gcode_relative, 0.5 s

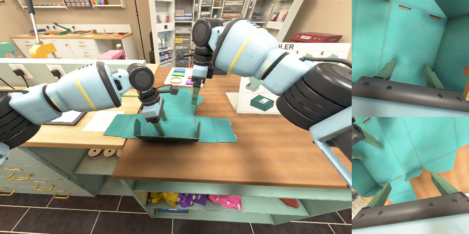R 651 -85 965, -2 5 -100, 96 -26 -3, 106. L 558 52 877, -1 -26 -97, -100 6 0, 70. Base. Head 0 42. Camera 225 0 1220, 74 0 -67, 0 -100 0

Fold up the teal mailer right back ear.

T1 G91 G1 X0.0 Y-5.6 Z-45.5 A-1.8 B-1.2 C9.6 S106.1
T2 G91 G1 X0.0 Y0.0 Z0.0 A0.0 B0.0 C0.0 S70.5
